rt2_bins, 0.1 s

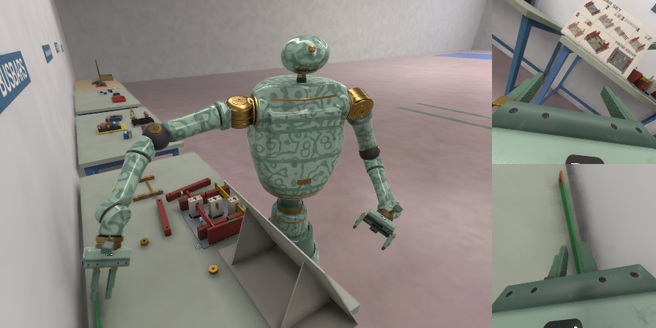R 476 -698 915, 55 -20 -81, 31 -85 42, 25. L 327 206 826, 58 -81 -7, -76 -57 33, 110. Base. Camera 1044 -398 1532, -89 16 -43, 19 98 -2

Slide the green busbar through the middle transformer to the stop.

0 128 127 124 128 128 128 198 128 128 128 128 128 128 0 128 128 128
